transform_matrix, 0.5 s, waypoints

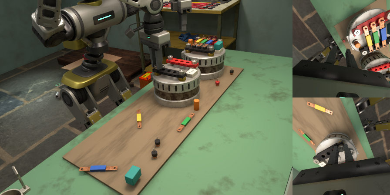R 404 -56 990, 0 1 -100, -96 29 0, 18. L 330 251 1032, 0 0 -100, 77 -64 0, 29. Base. Camera 890 -689 1338, -56 64 -52, 79 61 -10
right matrix: -0.291 -0.957 0.002 0.404 -0.957 0.291 0.006 -0.056 -0.007 0.000 -1.000 0.990; gripper: 0.018
left matrix: 0.642 0.767 0.002 0.330 0.767 -0.642 -0.005 0.251 -0.002 0.005 -1.000 1.032; gripper: 0.029
base: 0.000 0.000 0.000

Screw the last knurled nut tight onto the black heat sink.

right matrix: -0.287 -0.958 0.002 0.404 -0.958 0.287 0.007 -0.056 -0.007 0.000 -1.000 0.991; gripper: 0.033
left matrix: 0.641 0.767 0.003 0.330 0.767 -0.641 -0.005 0.251 -0.002 0.005 -1.000 1.032; gripper: 0.030
